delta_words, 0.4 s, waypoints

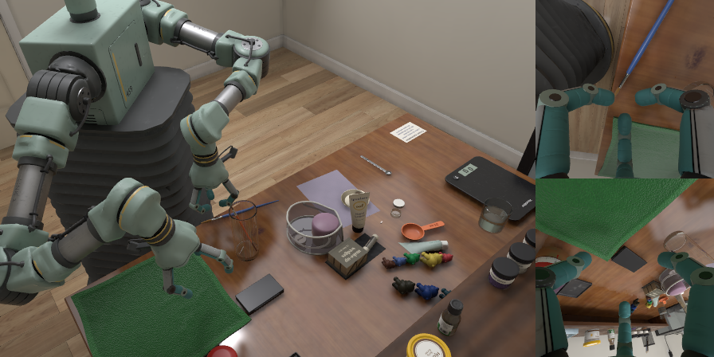R -159 725 549, 36 92 13, 57 -33 75, 92, tips 0 -54 146, 47 27 146, -47 27 147. L -172 799 812, 0 100 0, 99 0 -16, 29, tips 0 22 133, 20 -11 133, -20 -11 133. Camera 862, -3 66 75, 100 4 0

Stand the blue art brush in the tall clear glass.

R right 0 open 1t500500500i500500500m500501500 L left 1 down 63 near 2 ccw 1 tipright 1 open 1t500500500i500500500m500500500
